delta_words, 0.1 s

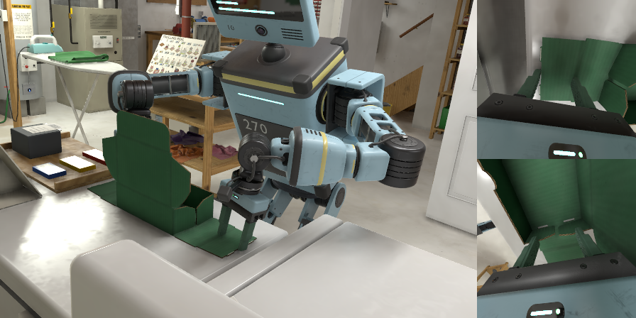R -236 440 1112, 0 100 -2, -65 -1 -76, 71. L 20 500 908, -16 99 2, -69 -12 72, 60. Base. Camera 517, 2 33 94, 100 -7 0

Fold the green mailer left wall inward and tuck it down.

R left 1 down 16 tipaway 1 tipright 1 open 1 L left 4 up 3 away 4 cw 2 tipleft 9 close 2 B500500500
